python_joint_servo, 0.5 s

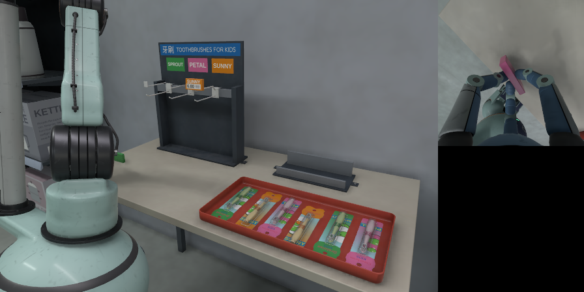R joints -57 23 116 -18 35 136, 217 368 56, 2 0 -100, 43 -90 0, 11, tips 0 -13 145, 15 7 147, -11 5 144. Torso joints 159. Base. Camera -379 -583 493, 78 53 -34, 55 -83 -3
arm.servo_j([-0.996, 0.409, 2.025, -0.310, 0.611, 2.371])
arm.gripper.move(0.011)
arm.move_thumb(0.000, -0.013, 0.145)
arm.move_index(0.015, 0.007, 0.147)
arm.move_middle(-0.011, 0.005, 0.144)
torso.move(0.159)
base.move(0.000, 0.000, 0.000)

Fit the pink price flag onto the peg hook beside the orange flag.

arm.servo_j([-0.874, 0.192, 1.972, -0.213, 0.848, 2.100])
arm.gripper.move(0.000)
arm.move_thumb(0.000, -0.008, 0.143)
arm.move_index(0.002, 0.001, 0.140)
arm.move_middle(-0.004, 0.002, 0.141)
